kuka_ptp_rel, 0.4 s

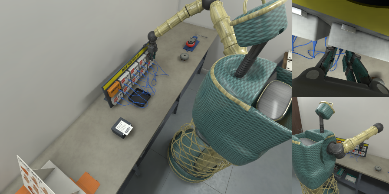R joints 121 28 36 96 -62 -52 35, 803 -192 976, 4 0 -100, 19 -98 1, 26. Torso joints 710. Base. Camera 13 668 1912, 43 -41 -81, -72 -69 -4

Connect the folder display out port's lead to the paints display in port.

PTP_REL {A1 7.20, A2 3.79, A3 -0.96, A4 8.41, A5 -0.61, A6 -1.73, A7 2.72}
